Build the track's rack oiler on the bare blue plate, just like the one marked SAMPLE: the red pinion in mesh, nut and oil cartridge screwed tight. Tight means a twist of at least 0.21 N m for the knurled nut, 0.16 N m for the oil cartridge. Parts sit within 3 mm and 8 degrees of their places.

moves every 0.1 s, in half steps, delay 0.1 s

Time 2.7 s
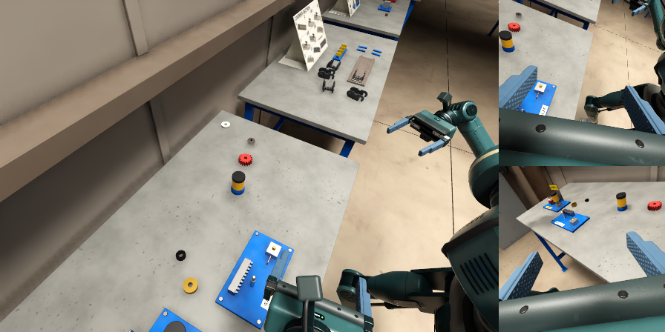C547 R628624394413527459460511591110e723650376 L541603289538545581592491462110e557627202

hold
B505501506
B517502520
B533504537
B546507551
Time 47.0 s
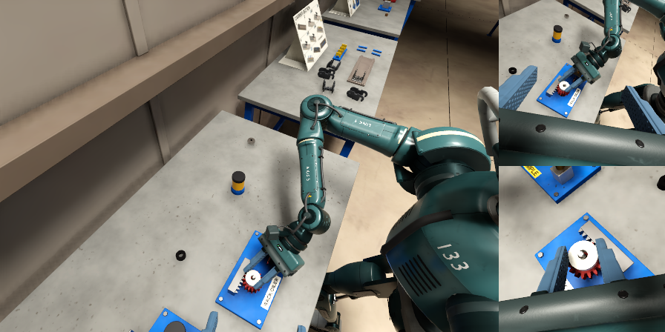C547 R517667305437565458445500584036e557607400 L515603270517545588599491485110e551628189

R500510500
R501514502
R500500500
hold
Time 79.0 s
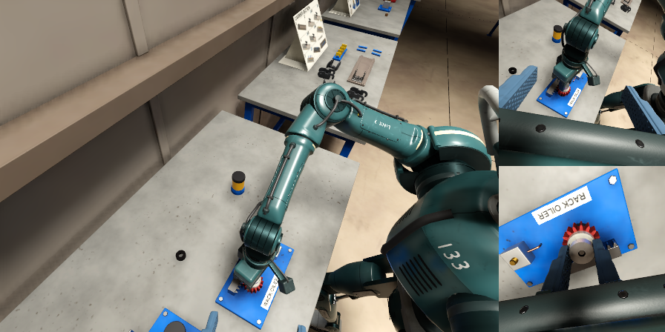C547 R519668307501600500432500427029e550578367 L515603270517545588599491485110e551627189

R498498497500588500500e506478482
R498498497498542501500
hold
hold
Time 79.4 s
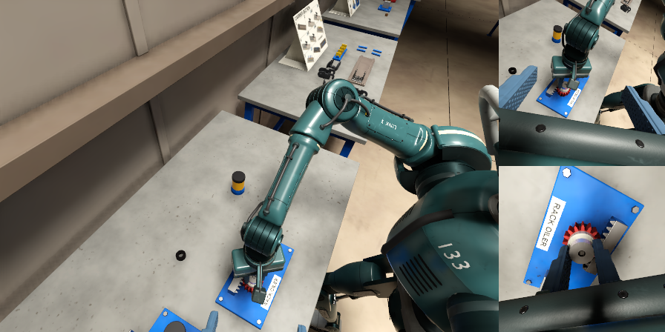C547 R519668307501600500402501480029e551574363 L515603270517545588599491485110e551627189

R500500500500500500500
hold
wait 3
R500500500500500500510
hold
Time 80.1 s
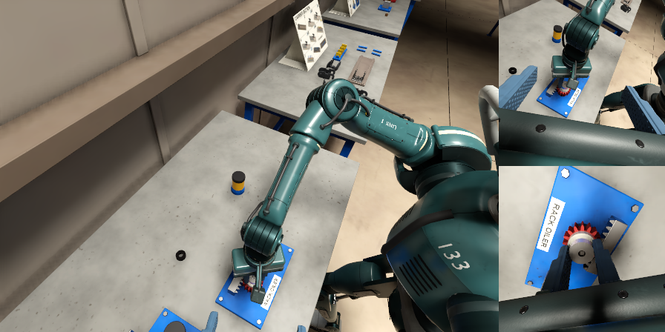C547 R519668307501600500402501481029e551574363 L515603270517545588599491485110e551627189

hold
hold
R500500500500476500500
R499498498500430503500
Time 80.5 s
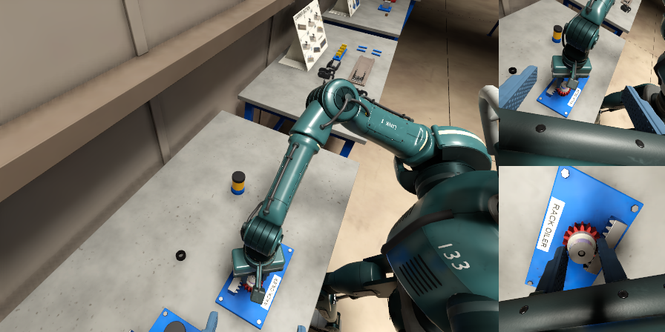C547 R519668307501600500402501481039e551574363 L515603270517545588599491485110e551627189

R499498498500396503500e494522518
R500500500500384503500
R500500500501382502500e494524515
R501500502501382502500
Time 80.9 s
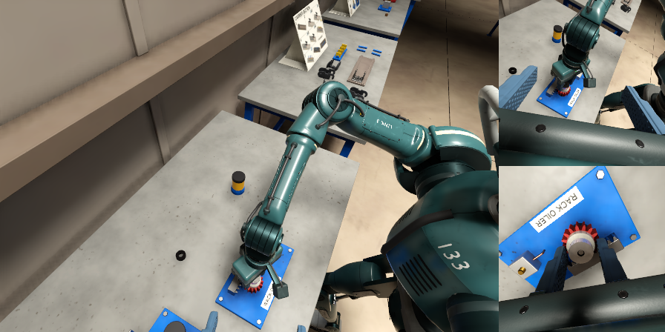C547 R519667307500600500434500425039e550578367 L515603270517545588599491485110e551627189

R500500500500382500500e494522512
R500502500498382501500
R500502500500382503500e497516510
R501502502500382503500
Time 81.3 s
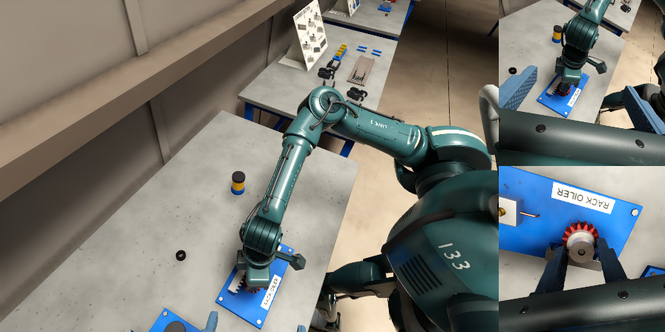C547 R519667307501600500515500401039e549583370 L514603270517545588599491485110e551627189

R500498500500382503500
R500500500501382502500e498516507
R500500500501382502500
R500500500500382503500e499514508
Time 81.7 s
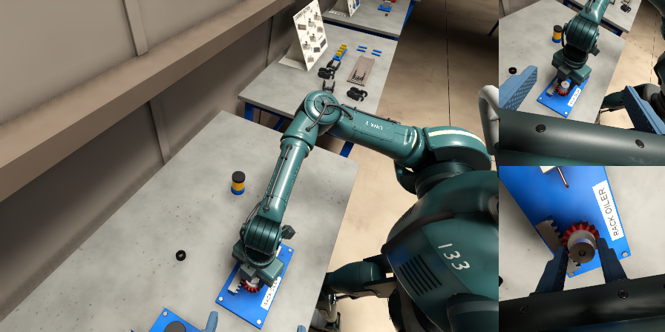C547 R519667307500600500585500448039e548587372 L514603270517545588599491485110e551627189

R501502502498380501500
R500500500500380503500e498514504
R500500500500382503500
R500500500500382503500e498510501
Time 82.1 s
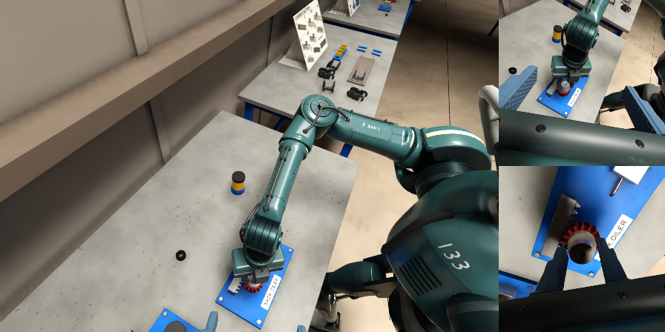C547 R519667307500600500595500532039e548591374 L514603270517545588599491485110e551627189

R500502500498382501500
R500500500501382502500e500510503
R500500503500382503500
R500500500500382503500e500506503
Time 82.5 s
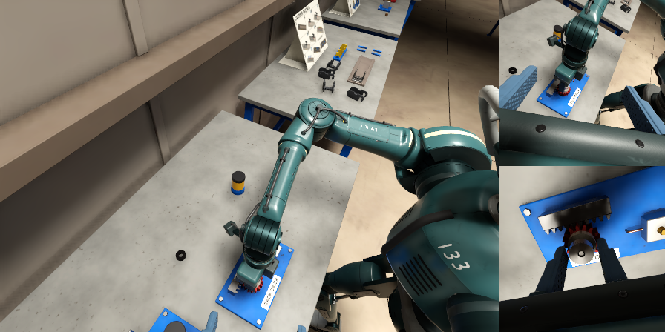C547 R519667307501600500537500593039e548594374 L514603270517545588599491485110e551627189

R500500500498382501500
R500500500500382503500e499504498
R500502500500404503488
R500500500500448500500
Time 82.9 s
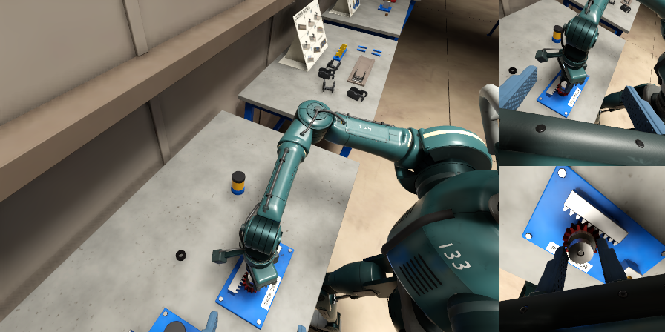C547 R519667307500600500452500588039e547595375 L514603270517545588599491485110e551627189

hold
R498500501500500500500
R498500501500524500500
R498500501500568500500
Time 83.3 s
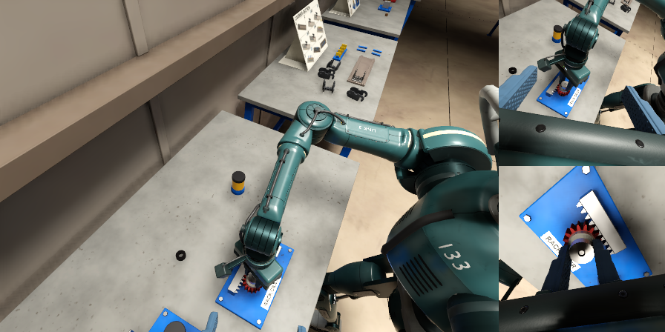C547 R519667306501600500433500575029e547596375 L515603270517545588599491485110e551627189

R498500501502604499500e500492497
R498500501500618497500
R498500501500620497500e502486499
R498500501502620499500
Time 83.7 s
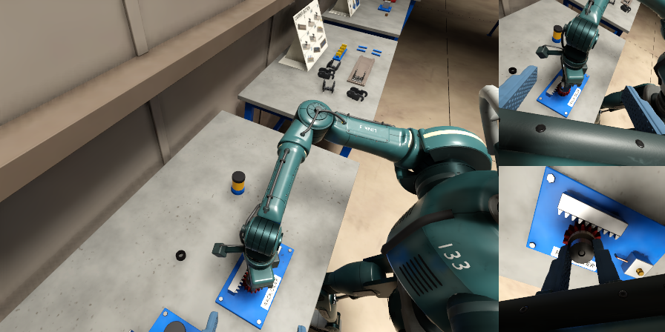C547 R519667306501600500492500600029e547595375 L515603270517545588599491485110e551627189

R498500501502620499500e502482496
R498500501502618499500
R498498501500618497500
R498498501500618497500e501486494
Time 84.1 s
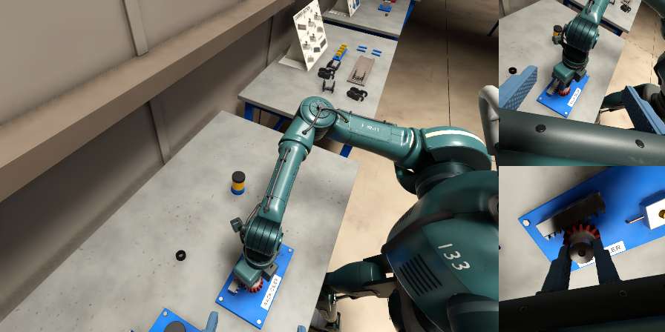C547 R519668306500600500571500570029e548592374 L515603270517545588599491485110e551627189

R498498501502618499500
R498498501502618499500
R498498501500620497500e502482493
R498498501500618497500
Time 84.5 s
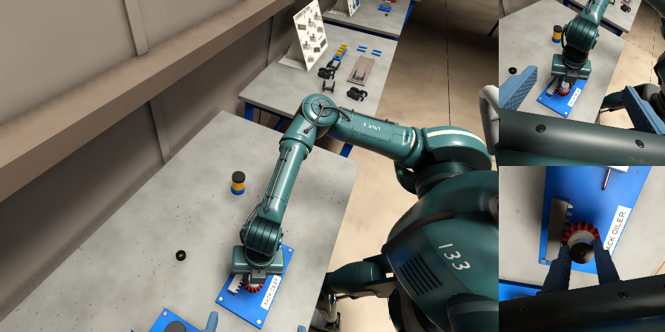C547 R519668306500600500600500491029e548590373 L515603270517545588599491485110e551627189

R498498501502618499500
R498498501500618497500e503480490
R498498501500618497500
R500498500500618497500
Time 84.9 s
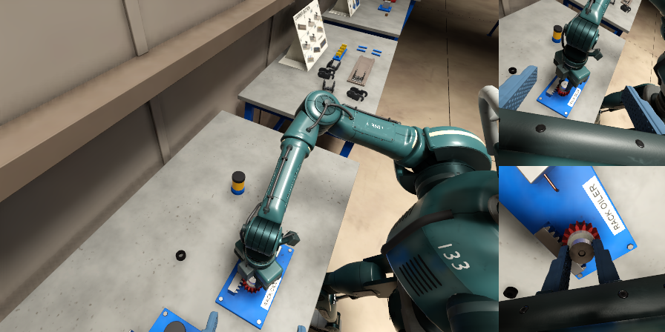C547 R519668307500600500557500418029e548586371 L515603270517545588599491485110e551627189

R500498500500618497500e504476489
R500498500500618497500
R500498500502618499500
R499498498500618500500e506474482
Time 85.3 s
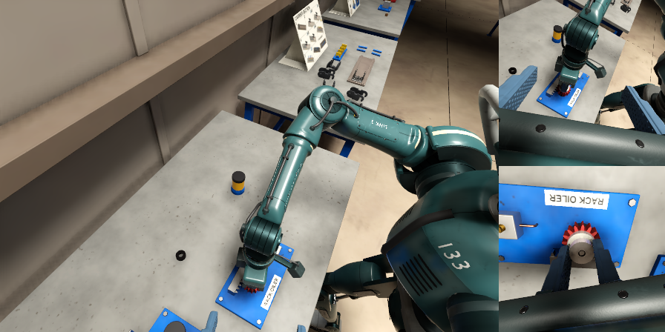C547 R519668307501600500474500403029e549581369 L514603270517545588599491485110e551627189

R499498498499618498500
R499498498499618498500e508472481
R499498498499596498500
R499498498500550500500
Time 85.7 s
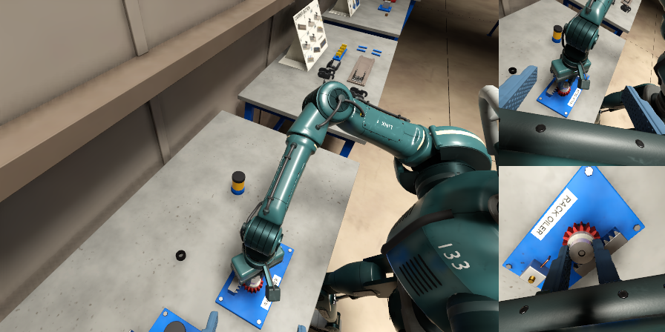C547 R519668307501600500409501458029e550576365 L515603270517545588599491485110e551627189

R499498498500516500500
hold
hold
R499498498500498500510
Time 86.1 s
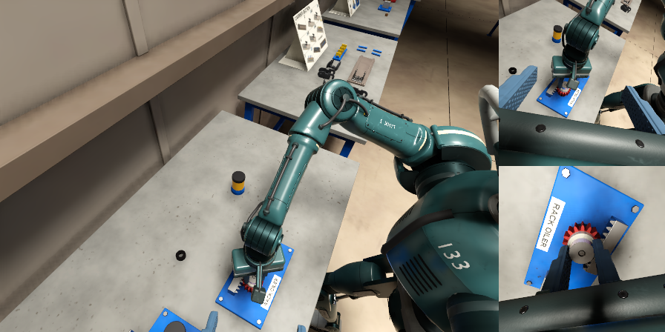C547 R519668307501600500402501480029e551575364 L515603270517545588599491485110e551627189

hold
hold
R500500500
R500500500500478500500
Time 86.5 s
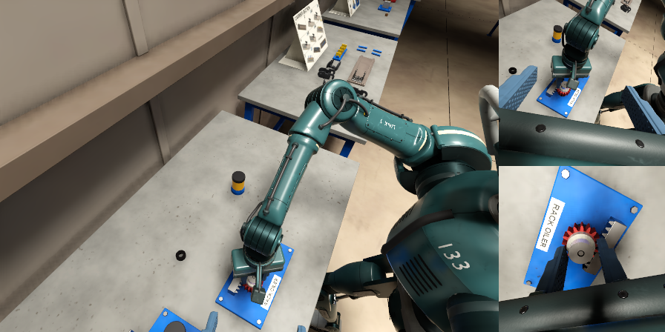C547 R519668307501600500402501480039e551575364 L514603270517545588599491485110e551627189

R500500500500432500500e496514511
R500500500500396503500
R501500502500384503500e494524518
R501502502500382503500
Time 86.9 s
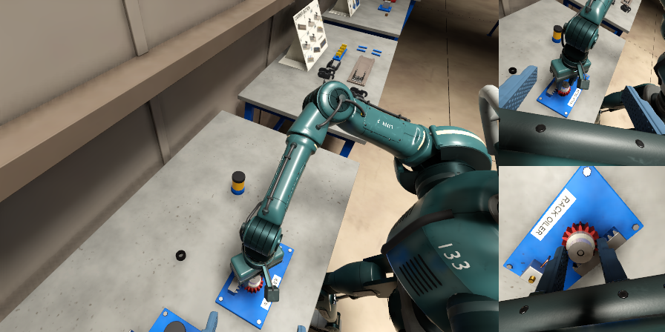C547 R519667307500600500420500440039e550578366 L514603270517545588599491485110e551627189

R500502500500382503500e495522514
R501500502501382502500
R501500502501382502500e496520511
R500500500498382501500
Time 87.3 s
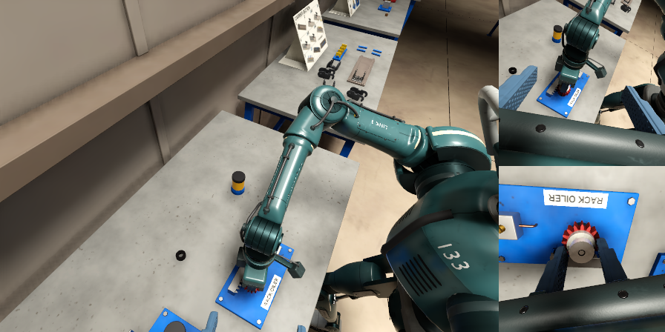C547 R519668307500600500494500400039e549583370 L515603270517545588599491485110e551627189

R500500500498382501500e496518508
R500500500500382503500
R500500500500382503500
R501502502501382502500e498516504
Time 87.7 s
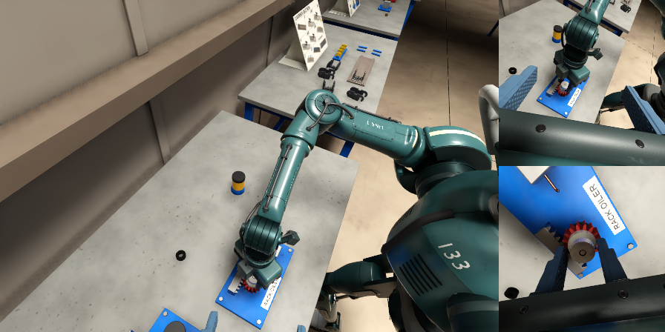C547 R519667307500600500573499432039e548587372 L514603270517545588599491485110e551627189

R500502500500382503500
R500500500500382503500e499510506
R500500500500382503500
R500500500500382503500e498510501
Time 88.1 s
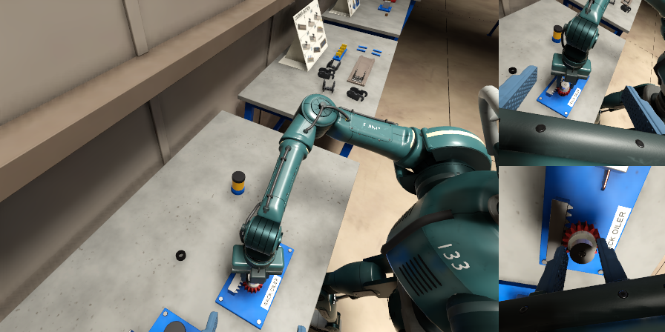C547 R519668307500600500599500511039e548590373 L514603270517545588599491485110e551627189

R500500500500382503500
R500500500500382503500
R501500502500382500500e500508503
R498500501500382500500
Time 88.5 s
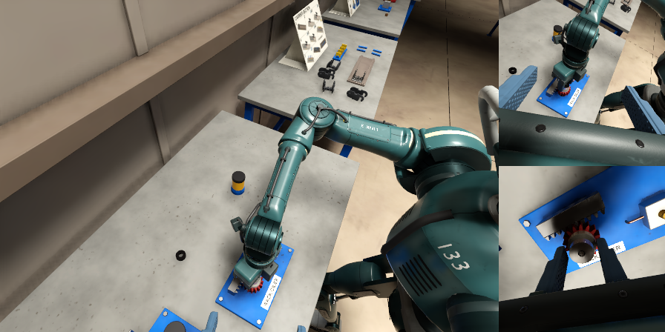C547 R519667307500600500555500584039e548593374 L515603270517545588599491485110e551627189

R499500498500382503500
R500502500500382503500e500508503
R501500502498382501500
R500498500498404501483
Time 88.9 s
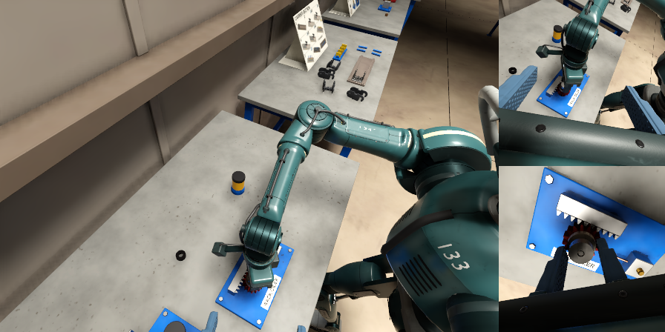C547 R519668307501600500472500596039e547595375 L514603270517545588599491485110e551627189

R500500500498450501500
hold
hold
R500502503500522500500e499492496
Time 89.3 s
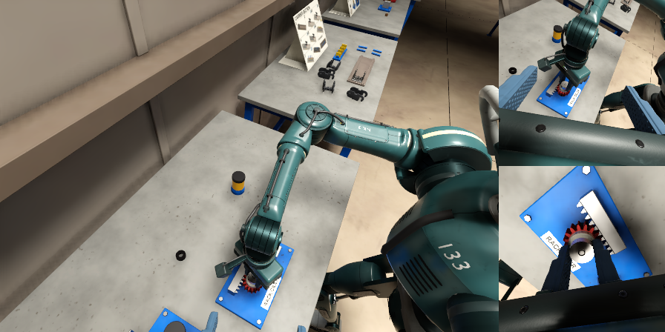C547 R519667306500600500433501574029e547597375 L515603270517545588599491485110e551627189

R500502503502566499500
R500502503502604499500
R500502503500618497500e500490497
R500502503500620497500
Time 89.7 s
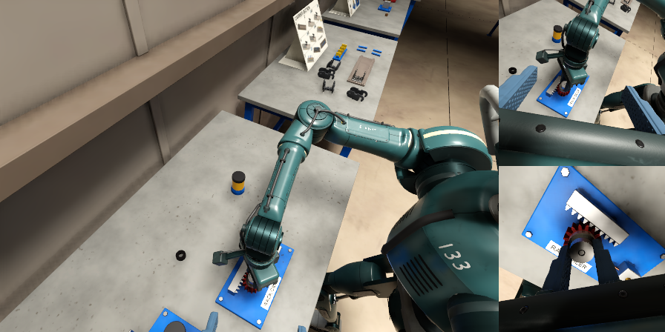C547 R519667306500600500469500595028e547596375 L515603270517545588599491485110e551627189

R500502503502620496500
R500500503502620496500e501488494
R500500503500620497500
R500500503502618499500e501484494
